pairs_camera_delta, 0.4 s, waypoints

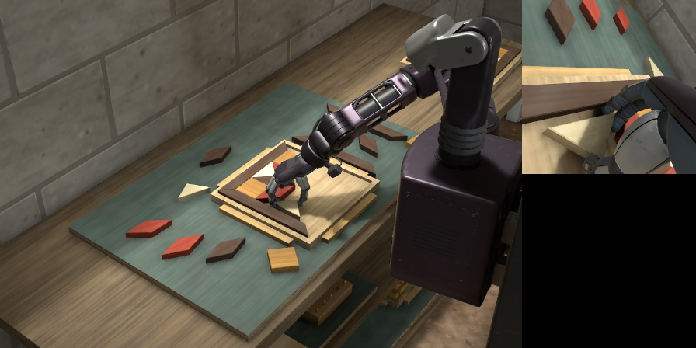R 61 60 1691, 1 80 60, -100 0 2, 40, tips 13 17 104, 21 75 106, 5 63 105, -8 35 49, -18 34 45. Base. Camera 1924, -1 -80 -60

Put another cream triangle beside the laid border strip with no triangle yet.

position x=+0 y=-1 z=-1 rotation rx=+0.1 ry=-0.4 rz=-0.3 grip=+10 thumb thumb_x=+0 thumb_y=-5 thumb_z=+0 index index_x=+0 index_y=+6 index_z=+0 middle middle_x=+0 middle_y=+6 middle_z=+0 ring ring_x=+0 ring_y=-1 ring_z=+1 little little_x=+0 little_y=+0 little_z=+0 | base forward=+0 left=+0 turn_left=+0.0
